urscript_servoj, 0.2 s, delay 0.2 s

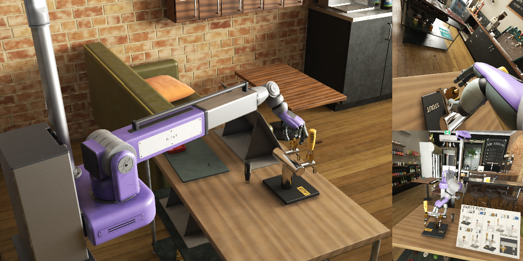R joints -7 90 234 -35 -75 70, 831 5 976, 0 -1 -100, 53 -85 0, 41, tips 15 20 122, 24 75 123, 6 76 123, -8 30 73, -18 31 65. Torso joints 681. Base. Camera -367 -1189 1886, 46 76 -46, 84 -54 -4
servoj([-0.1286, 1.5652, 0.234, -0.6049, -1.3138, 1.2213])
rq_move(144)
set_thumb([0.015, 0.020, 0.122])
set_index([0.024, 0.075, 0.123])
set_middle([0.006, 0.076, 0.123])
set_ring([-0.008, 0.030, 0.073])
set_little([-0.018, 0.031, 0.065])
set_torso([0.681])
set_base([0.000, 0.000, 0.0000])

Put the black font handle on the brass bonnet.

servoj([-0.1453, 1.5972, 0.158, -0.5070, -1.1805, 0.9394])
rq_move(129)
set_thumb([0.015, 0.017, 0.122])
set_index([0.024, 0.078, 0.123])
set_middle([0.006, 0.079, 0.123])
set_ring([-0.009, 0.032, 0.077])
set_little([-0.017, 0.032, 0.070])
